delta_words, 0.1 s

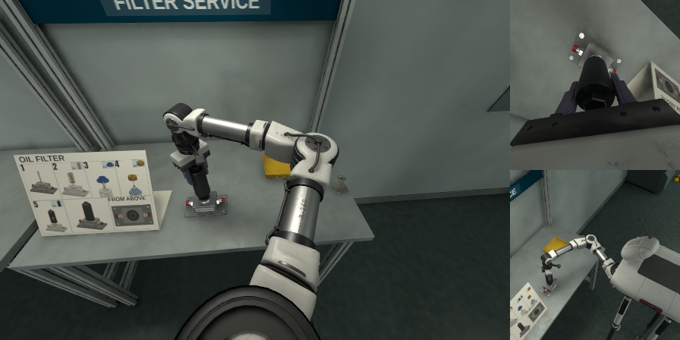R -201 484 464, 1 100 0, -65 0 -76, 57. Base. Head -5 44. Camera 665, 0 70 71, 100 0 0

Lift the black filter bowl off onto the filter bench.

R up 45 close 10 B500500500 E501500
